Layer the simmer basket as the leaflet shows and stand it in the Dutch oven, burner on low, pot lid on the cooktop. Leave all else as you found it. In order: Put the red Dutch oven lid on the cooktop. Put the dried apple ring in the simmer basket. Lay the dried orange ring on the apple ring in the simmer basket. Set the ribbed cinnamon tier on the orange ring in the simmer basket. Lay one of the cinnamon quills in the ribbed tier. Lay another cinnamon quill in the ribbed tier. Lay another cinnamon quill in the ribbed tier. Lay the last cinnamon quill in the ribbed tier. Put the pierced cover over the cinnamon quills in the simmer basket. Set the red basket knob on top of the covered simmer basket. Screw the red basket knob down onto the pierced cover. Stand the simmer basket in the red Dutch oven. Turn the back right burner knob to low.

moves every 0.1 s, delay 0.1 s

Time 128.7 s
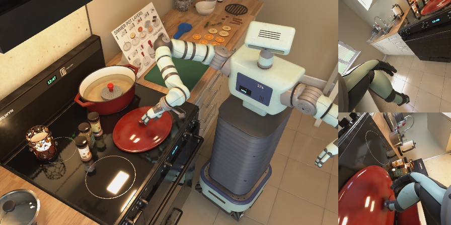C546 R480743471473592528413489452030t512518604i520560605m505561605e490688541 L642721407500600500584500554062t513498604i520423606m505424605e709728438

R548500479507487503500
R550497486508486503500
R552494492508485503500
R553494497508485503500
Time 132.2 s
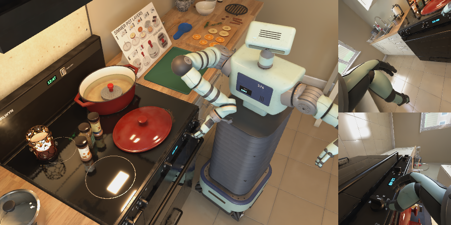C546 R528769481444577532451500413030t512518604i520560605m505561605e508690509 L642721407500600500584500553062t513498604i520423606m505424605e709728438

R486520513t500503500i500499501m500497500
R489516510t500505500i500496501m500495500
R492511507i500496500m500494500
R496505504t500504500i500494500m500494500
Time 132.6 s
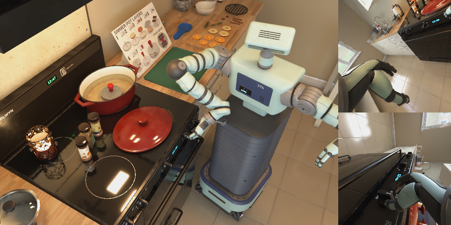C546 R523777485444577532451500413024t512521604i520558606m505558606e504696511 L641720407500600500584500553062t513498604i520423606m505424605e709728438

Rt500504500i500494500m500499500
R500500503500500500500i500494500
Rt500504500i500494500
Rt500504500i500494499
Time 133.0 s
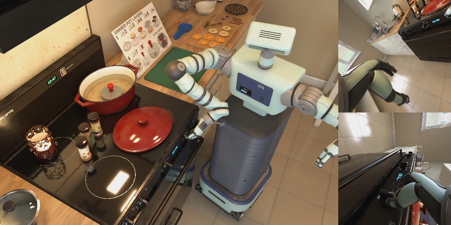C546 R523778485443576531452500412017t512525604i520551606m506558606e504697511 L642721407500600500584500554062t513498604i520423606m505424605e709728438

Rt500504500i500499499
Rt500501500i500498499
Rt502513495i498491497m499492497
Rt503527488i497484494m499485494
Rt505535479i496479490m499479490
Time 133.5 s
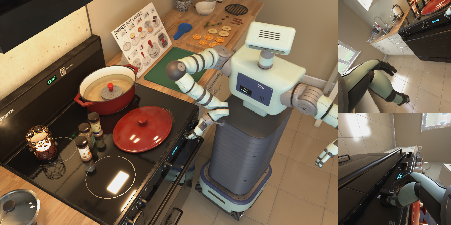C546 R523778485443576531452500412012t513529604i520549605m505558606e504697511 L642721407500600500584500553062t513498604i520423606m505424605e709728438

Rt505534480
R499499502503500498500
R498499501507500496500
R498499500511501494500i498479490m498484493
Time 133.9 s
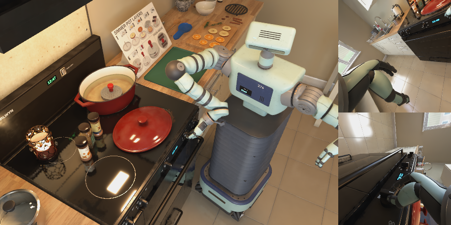C546 R523778485445576534452505412007t513531603i518550605m506550603e502697512 L642721407500600500584500553062t513498604i520423606m505424605e709728438

R497499498514501492500i498478490m498490496
R497499498515500491500
R497500498515500491500
R497500498515500491500
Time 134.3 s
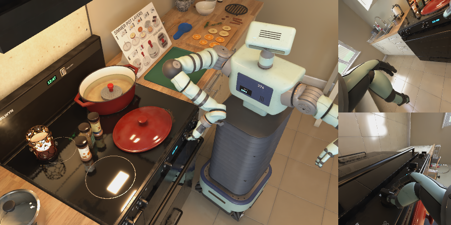C546 R522778484455573551454530416007t513530604i519549605m505549603e499699516 L642721407500600500584500553062t513498604i520423606m505424605e709728438

R497500499515500491500e496509503
R497500499513500493500
R498500500510500495500
R498499501505500497500
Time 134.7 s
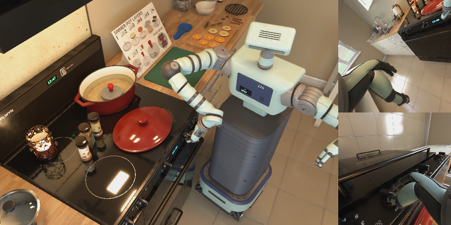C546 R522778484462566565458550424007t512530604i519549606m505549603e498701516 L642721407500600500584500554062t513498604i520423606m505424605e709728438

hold
hold
hold
hold
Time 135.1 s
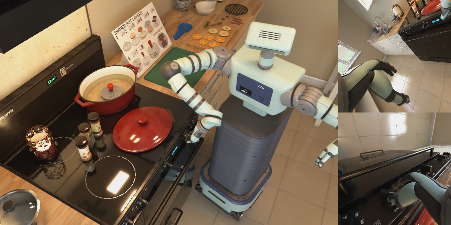C546 R522779484463566565459551425007t512530603i519549606m505550603e498702516 L642721407500600500584500554062t513498604i520423606m505424605e709728438

Rt505533481i497478489
hold
hold
R498499501503500498500
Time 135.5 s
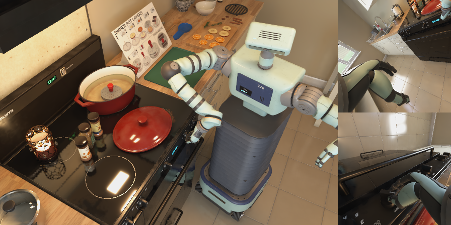C546 R522779484463566565459551425007t511531603i520549606m505551603e498702516 L642721407500600500584500554062t513498604i520423606m505424605e709728438

R498499501507500496500
R498499501508500496500
R498500501508500496500
R498499501505500497500
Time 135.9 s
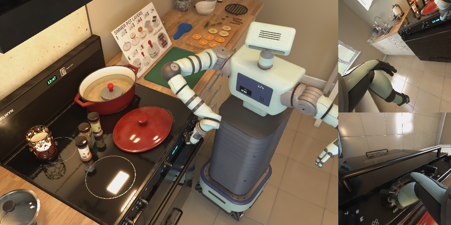C546 R522779483467560573462562431007t511531603i520549606m505550603e499703515 L642721407500600500584500553062t513498604i520423606m505424605e709728438

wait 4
Rt502518493i498488496m500495498
Rt500501500i500499500m500499500
Rt500499500i500501500m500501500
Rt500499499i500502499m500502500
R499499502t500499499i500502499m500503500
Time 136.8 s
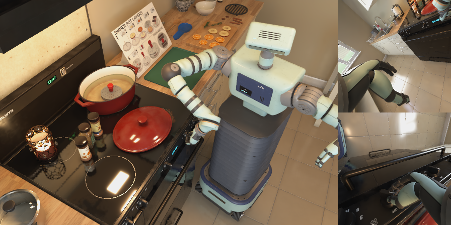C546 R522779483467559573462563432010t512528604i520551606m505551603e498703515 L642721407500600500584500553062t513498604i520423606m505424605e709728438

Rt500498500i500503500m500504501
Rt500492500i500508500m500511502
Rt501492501i500506500m500513503
Rt501495501m500514503
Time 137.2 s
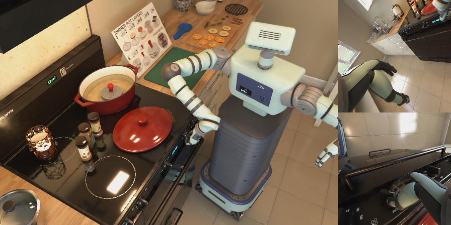C546 R522779483467559573462563432020t512524604i520556606m505555603e499703515 L642721407500600500584500553062t513498604i520423606m505424605e709728438

Rm499512503
R501496498m500500501
R505491492m500494500
R510483485498500501500m500492499
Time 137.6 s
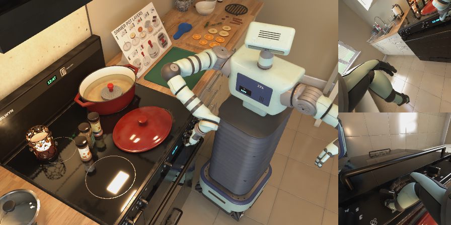C546 R522778482467559573462563432029t512520605i520558605m505566606e500702514 L641720407500600500585500553062t513498604i520423606m505424605e709728438

R514473478494500504500
R515472478492500505500
R512478484493500504500m500499500e511488492
R507486492495500502500
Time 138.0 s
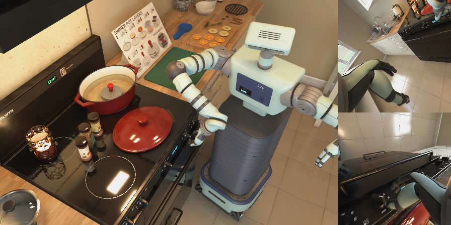C546 R528768473464564568459555427026t512520605i520558605m505559605e506695509 L642721407500600500584500554062t513498604i520423606m505424605e709728438

hold
hold
hold
hold
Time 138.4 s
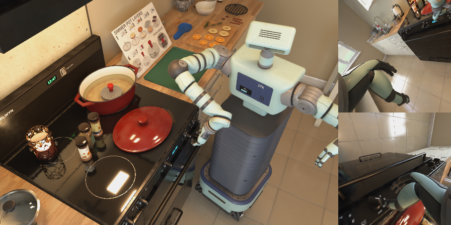C546 R529766472463565566459552426026t512520605i520558605m505559605e506694509 L642721407500600500584500553062t513498604i520423606m505424605e709728438

hold
hold
hold
R501491498t500494500i500506500m500505500
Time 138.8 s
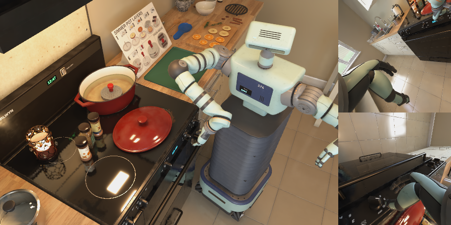C546 R529766472463565566459552426026t512520605i520558605m505559605e506694509 L642721407500600500584500554062t513498604i520423606m505424605e709728438

R503483495t500489500i500511500m500511500
R505478493t500484500i500516500m500515500
R506476492m500512500
R505474492
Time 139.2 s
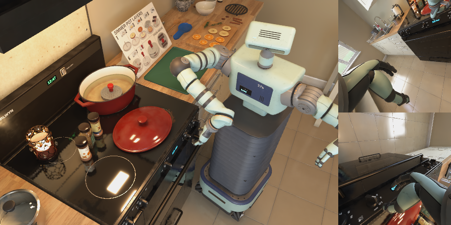C546 R531758468463565566459552426054t512506605i520573606m505573605e510688508 L642721407500600500584500553062t513498604i520423606m505424605e709728438

R505474492
R505477493
R504481494
R502489497
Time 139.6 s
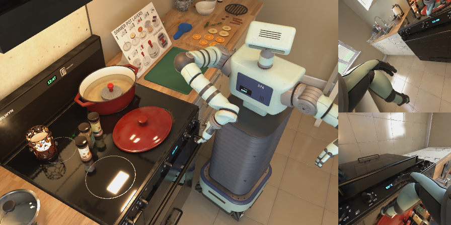C546 R533748464463565566459553426060t512503605i520575605m505575605e513682507 L642721407500600500584500553062t513498604i520423606m505424605e709728438

hold
hold
hold
hold
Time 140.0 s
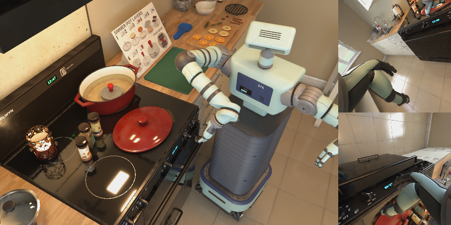C546 R533748464463565566459553426060t512503605i520575605m505575605e514682507 L642721407500600500584500553062t513498604i520423606m505424605e709728438

hold
hold
hold
hold
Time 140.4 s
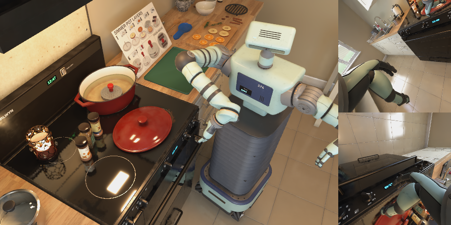C546 R533748464463565566459553426060t512503605i520575605m505575605e514682507 L642721407500600500584500553062t513498604i520423606m505424605e709728438

done
